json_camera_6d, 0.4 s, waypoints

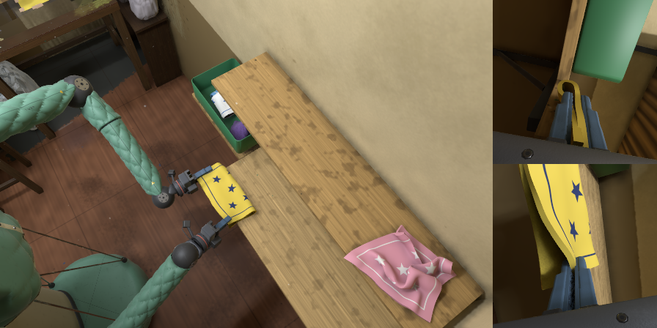R -70 209 1316, 66 -49 57, 20 -62 -76, 3. L -149 24 1424, 83 -50 23, -2 -44 -90, 8. Base. Camera 2079, -2 -43 -90
{"right": {"position": [-0.070, 0.209, 1.316], "rotation": [-0.729, -0.609, 0.313, 0.195, -0.623, -0.757], "gripper": 0.003}, "left": {"position": [-0.149, 0.024, 1.424], "rotation": [-0.554, -0.745, 0.372, -0.015, -0.437, -0.899], "gripper": 0.008}, "base": [0.000, 0.000, 0.000]}

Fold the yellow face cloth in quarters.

{"right": {"position": [-0.070, 0.208, 1.315], "rotation": [-0.729, -0.609, 0.312, 0.190, -0.619, -0.762], "gripper": 0.018}, "left": {"position": [-0.148, 0.025, 1.424], "rotation": [-0.553, -0.745, 0.372, -0.017, -0.436, -0.900], "gripper": 0.007}, "base": [0.000, 0.000, 0.000]}
